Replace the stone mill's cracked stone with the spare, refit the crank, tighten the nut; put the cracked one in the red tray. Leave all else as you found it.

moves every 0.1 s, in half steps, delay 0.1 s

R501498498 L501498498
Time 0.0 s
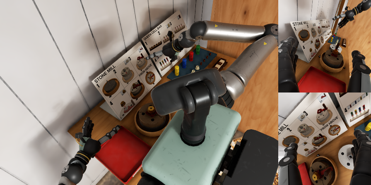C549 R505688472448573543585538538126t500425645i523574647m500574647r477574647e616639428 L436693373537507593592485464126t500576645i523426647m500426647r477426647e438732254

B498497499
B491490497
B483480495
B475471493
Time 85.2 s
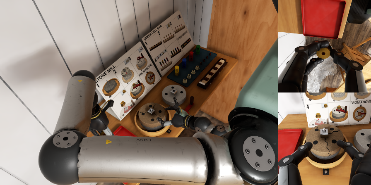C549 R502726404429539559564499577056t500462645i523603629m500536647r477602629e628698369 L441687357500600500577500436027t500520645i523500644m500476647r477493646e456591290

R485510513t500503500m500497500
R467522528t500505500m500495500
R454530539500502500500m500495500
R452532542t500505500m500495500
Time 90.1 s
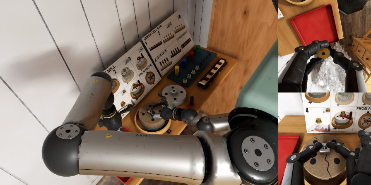C549 R489726415428541555559495581009t500485641i523582643m500512643r477584642e617700376 L454694362501600500541499409027t500520645i523500644m500476647r477493646e456593294

R514498520503470484500t500495503i500513491m500506503r500513491e535500571 L541516511502536500500
R514498520504468482500t500496502i500510493r500510492 L539516511500536500500
R514498520504468482500t500497501i500508494r500508494 L539516511500536500500
R512498519503466484500m500502501r500505496 L540516513500538500500
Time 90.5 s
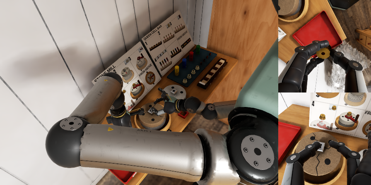C549 R492726419423549540538486591020t500480644i523596634m500519646r477598632e625700390 L462699364500600500514500401027t500520645i523500644m500476647r477493646e456593298

R512498519503466484500i500504497 L541516511500536500500
R513498517504468482500i500503498m500501500r500501499 L541518511500536500500
R512498519504468482500i500503498 L541518511500536500500e503502531
R512498519504466482500 L539516511500536500500e505500534
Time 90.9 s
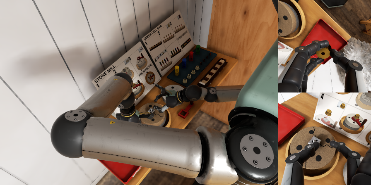C549 R494726423422558523513479597023t500479644i523602630m500520647r477602630e631697404 L470703367501600500485500401027t500520645i523500644m500476647r477493646e456595304

R513498517502466482500 L538516513502536500500e505502532
R513500517502466482500 L539516511502536500500
R511500517504468482500 L539516509500538500500
R511500517504468482500 L539518511500538500500
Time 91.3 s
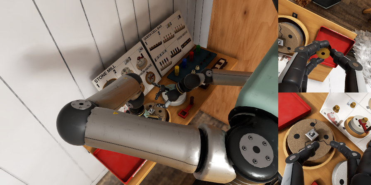C549 R497727427427568506485475596023t500479644i523603629m500520646r477603629e629693415 L478707370500600500459500409027t500520645i523500644m500476647r477493646e457595310

R509498514502466482500 L538522513500536500500
R509498516502466482500 L534526512500536500500
R509498516502468482500 L532534513500536500500
R511498517502468480500 L531544517502536500500
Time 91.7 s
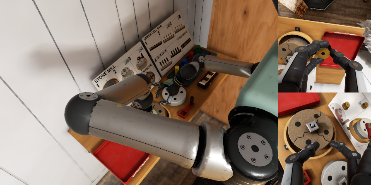C549 R499727430436577492459475588023t500479644i523603629m500520646r477603629e621688426 L486713373500600499435500424027t500520645i523500644m500476647r477493646e458598318

R511498515504468480500 L527552518502536500500e507550534
R507498514504468482500e448454558 L525558518500536500500e509556535
R506500510504468482500e452444559 L522562519500536500500
R508498512503474484500e459446548 L520564521502536500500e513556534
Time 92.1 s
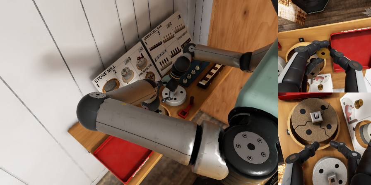C549 R501728434451585481436479574023t500479644i523603629m500520646r477603629e610681437 L492725377500600499416500445027t500520645i523500644m500476647r477493646e460607327

R508498508500482490500e468462532 L520562519502534500500e513566525
R505496503501488494500e479476520 L517552514502528500500
L512538509500520500500
L509522506500514500500
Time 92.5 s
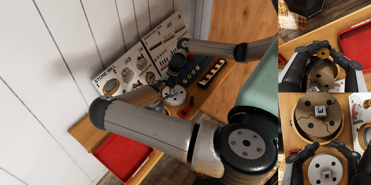C549 R502728436460589477426483565023t500479644i523603629m500520646r477603629e605672445 L495739382500600500406500467027t500520645i523500644m500475647r477493646e463619333

R500498498
L502500498
hold
hold
hold
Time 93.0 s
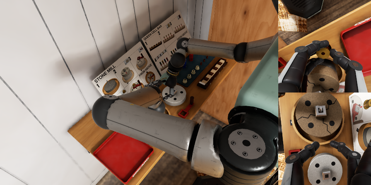C549 R502728436460589477426483565023t500479644i523603629m500520646r477603629e604672445 L496741382500600500404500471027t500520645i523500644m500475647r477493646e464621335

hold
R501498496 L499498496
R499498496 L497498495
hold
hold
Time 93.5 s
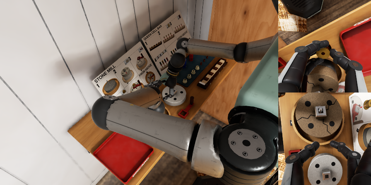C549 R502728435460589477426483565023t500479644i523603629m500520646r477603629e604672445 L496741382500600500404500470027t500520645i523500644m500475647r477493646e464621335

hold
L502508498
L502520498e501532494
L500538498e504548493
L498550498
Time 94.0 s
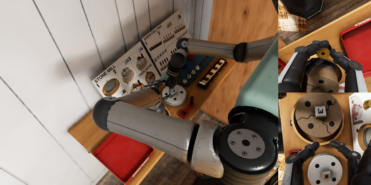C549 R502728436460589477426483565023t500479644i523603629m500520646r477603629e604672445 L496743382500600500404500470027t500520645i523500644m500475647r477493646e464624334

L500550500
L500542498
L502530498
L500520498
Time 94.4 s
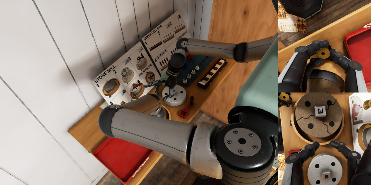C549 R502728436460589477426483565023t500479644i523603629m500520646r477603629e604672445 L495754382500600499404500471027t500520645i523500644m500475647r477493646e466633335

L500514498
L500510498
hold
Lm500513497
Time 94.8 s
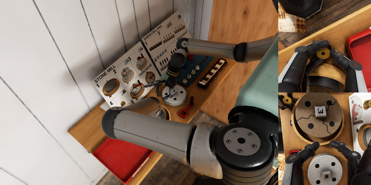C549 R502728435460589477426483565023t500479644i523603629m500520646r477603629e604672445 L495758382500600500404500471027t500520645i523500644m500476647r477493646e467635335

Lm500515496
Lm500513497
L500504498t500491497m500509498
L500502498t500497499m500503499
Lt500501500m500499500r500499500
L500500498i500499500
Lt500501500i500498500r500498500
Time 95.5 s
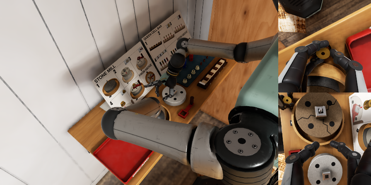C549 R502728435460589477426483565023t500479644i523603629m500520646r477603629e604672445 L495758382500600500404500471029t500520645i523500644m500474647r477493646e467635335

Lt500501500m500499500r500498500
Lt500503500i500496500m500498500r500496500
Lt500508500i500488502m500494500r500489501
Lt500510500i500481503m500491500r500481501
Lt500510500i500482502m500491500r500482501
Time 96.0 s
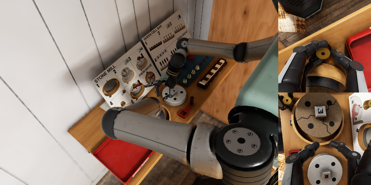C549 R502728436460589477426483565023t500479644i523603629m500520646r477603629e604672445 L495758382500600500404500470034t500523645i523496644m500472647r477489646e467635335

Lt500505500i500482502m500495500r500484501
Li500487501m500499500r500493500
Lt500499500m500501500r500498500
L500486498i500496500m500502500
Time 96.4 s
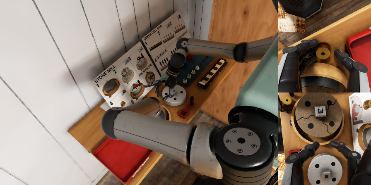C549 R502728436460589477426483565023t500479644i523603629m500520646r477603629e604672445 L495758382500600500404500470050t500532645i523475647m500464647r477471647e467635335

L500472498m500503500
L500458498m500503500
L500444498m500504500
L500424498e485450493
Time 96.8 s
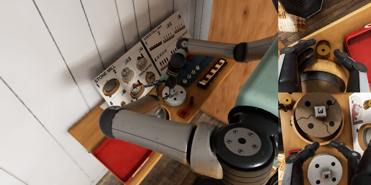C549 R502728436460589477426483565023t500479644i523603629m500520646r477603629e604672445 L495753382500600500404500470047t500531645i523471647m500466647r477471647e466632334

L500410498m500504500e484438490
L502412498e488442491
L502424498e492452492
L500444498e495464495
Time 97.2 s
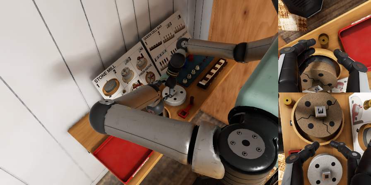C549 R502728435460589477426483565023t500479644i523603629m500520646r477603629e604672445 L495735382500600500404500471043t500531645i523471647m500470647r477471647e462620332

L500464498
L502482498
L500492498
hold
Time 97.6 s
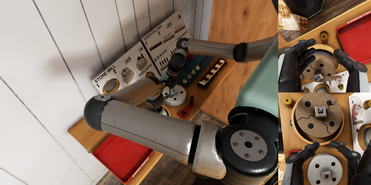C549 R502728436460589477426483565023t500479644i523603629m500520646r477603629e604672445 L495726383500600500405500470042t500531645i523471647m500471647r477471647e461614330

hold
Li500499500
Lt500507502i500489502m500494502r500490502
Lt500521504i500469502m500479503r500469502
Lt500537502i500441492m500464502r500449496
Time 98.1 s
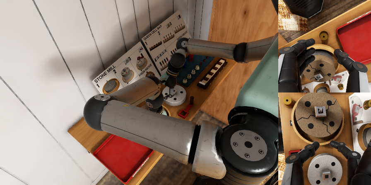C549 R502728435460589477426483565023t500479644i523603629m500520646r477603629e604672445 L495726382500600500404500470047t500533646i523466648m500468648r477467648e461614330

Lt500537499i500443486m500463498r500441484
Lt500530496i500457482m500473496r500461486
Lt500516496i500478486r500479489
Lt500509497i500488491m500494498r500489492
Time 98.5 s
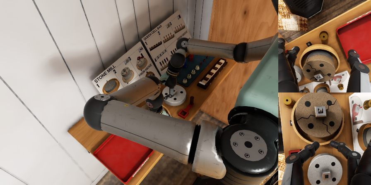C549 R502728436460589477426483565023t500479644i523603629m500520646r477603629e604672445 L495726382500600500404500470123t500570647i523406636m500430648r477408637e461614330

Lt500504498r500491493
Lt500501499m500501500
L498500500500496498500t500496499m500505500
L496500501500490498500t500492500m500509500
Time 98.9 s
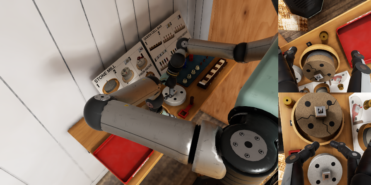C549 R502728436460589477426483565023t500479644i523603629m500520646r477603629e604672445 L495726382500600500405500470126t500574645i523398630m500427647r477399630e461614330

L493500503501482496500t500490500m500510500
L490498506502474492500t500489500m500511500
L488498508502468490500t500491500m500511500
L486500507502466490500t500493499m500511499
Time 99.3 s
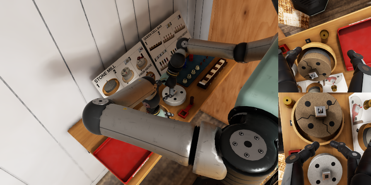C549 R502728436460589477426483565023t500479644i523603629m500520646r477603629e604672445 L493726384505600501411505455106t500563646i523398630m500440647r477398630e460616328

L486502507502466490500t500494499m500511499
L486500509502466490500t500494500m500511500
L486500509502466490500t500493499m500511500
L488500510502466490500t500492500m500512501e495508485
